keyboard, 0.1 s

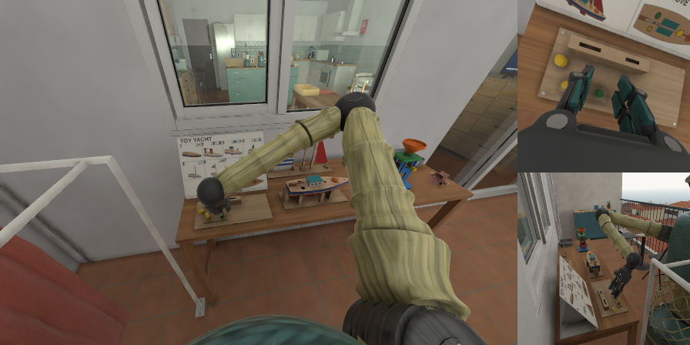R -160 551 496, -9 85 52, 98 0 18, 43. Camera 621, 0 60 80, 100 0 0

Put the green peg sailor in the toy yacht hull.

> a1 f6 x14
